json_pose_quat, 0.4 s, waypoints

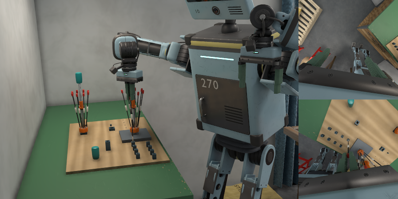R 342 -290 243, 0 0 -100, 26 -97 0, 8. L 323 333 378, 0 0 -100, 0 -100 0, 110. Base. Camera 1262 924 625, -62 -74 -25, -76 65 -4
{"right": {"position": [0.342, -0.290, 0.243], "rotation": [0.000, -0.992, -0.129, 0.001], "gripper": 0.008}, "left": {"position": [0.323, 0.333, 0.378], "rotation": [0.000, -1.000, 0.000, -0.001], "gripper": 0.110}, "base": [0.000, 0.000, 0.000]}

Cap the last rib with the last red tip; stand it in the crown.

{"right": {"position": [0.336, -0.343, 0.273], "rotation": [0.002, -0.999, 0.009, 0.040], "gripper": 0.000}, "left": {"position": [0.322, 0.333, 0.377]}}
